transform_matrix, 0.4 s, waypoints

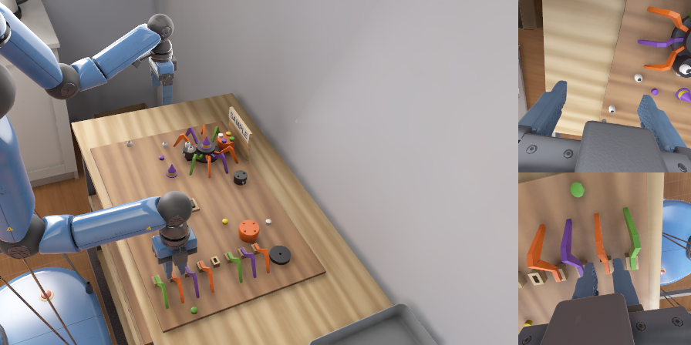R 387 -298 69, 0 1 -100, -100 1 0, 23. L 565 302 166, 0 0 -100, 0 -100 0, 94. Camera 117 -1018 1119, 40 62 -67, 88 -45 12
right matrix: -0.008 -1.000 0.004 0.387 -1.000 0.008 0.009 -0.298 -0.009 -0.004 -1.000 0.069; gripper: 0.023
left matrix: 1.000 0.000 0.000 0.565 0.000 -1.000 0.000 0.302 0.000 0.000 -1.000 0.166; gripper: 0.094

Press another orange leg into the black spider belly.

right matrix: -0.008 -1.000 -0.005 0.387 -1.000 0.008 -0.005 -0.298 0.005 0.005 -1.000 0.061
left matrix: 1.000 0.001 -0.001 0.565 0.001 -1.000 0.000 0.302 -0.001 0.000 -1.000 0.166
